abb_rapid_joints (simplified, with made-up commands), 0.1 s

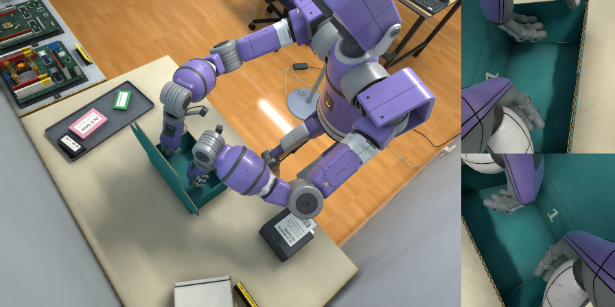R joints 84 14 -52 73 50 -98 -5, 551 -64 80, -29 -37 -88, 62 63 -47, 47, tips 15 17 124, 21 78 125, 4 79 125, -12 83 121. L joints 78 23 -53 87 53 -102 19, 494 92 60, -47 25 -85, -75 40 53, 56, tips 14 1 124, 21 -67 124, 5 -73 124, -13 -81 122. Torso joints 454. Base. Camera 667 467 960, -26 -42 -87, -93 35 10
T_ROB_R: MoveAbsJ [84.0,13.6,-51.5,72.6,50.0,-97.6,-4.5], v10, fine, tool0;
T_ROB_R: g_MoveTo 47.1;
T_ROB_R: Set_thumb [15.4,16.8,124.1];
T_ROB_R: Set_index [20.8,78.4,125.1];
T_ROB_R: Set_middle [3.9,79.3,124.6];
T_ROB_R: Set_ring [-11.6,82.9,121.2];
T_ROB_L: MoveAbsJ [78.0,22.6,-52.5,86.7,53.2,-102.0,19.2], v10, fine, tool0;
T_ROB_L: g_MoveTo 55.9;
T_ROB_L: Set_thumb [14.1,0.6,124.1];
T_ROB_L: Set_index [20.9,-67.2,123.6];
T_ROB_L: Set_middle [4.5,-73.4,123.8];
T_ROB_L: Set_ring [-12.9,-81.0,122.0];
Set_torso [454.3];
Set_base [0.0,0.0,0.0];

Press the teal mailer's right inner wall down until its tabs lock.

T_ROB_R: MoveAbsJ [85.1,12.5,-51.7,69.2,50.8,-97.4,-7.4], v150, fine, tool0;
T_ROB_R: g_MoveTo 49.3;
T_ROB_R: Set_thumb [14.9,13.3,124.5];
T_ROB_R: Set_index [20.8,79.5,125.6];
T_ROB_R: Set_middle [3.9,80.0,125.7];
T_ROB_R: Set_ring [-12.6,80.2,121.2];
T_ROB_L: MoveAbsJ [76.4,23.5,-52.3,87.5,52.5,-99.0,18.5], v80, fine, tool0;
T_ROB_L: g_MoveTo 40.7;
T_ROB_L: Set_thumb [16.1,-36.2,120.1];
T_ROB_L: Set_index [20.9,-67.1,123.8];
T_ROB_L: Set_middle [4.6,-73.5,123.7];
T_ROB_L: Set_ring [-12.8,-81.2,122.0];
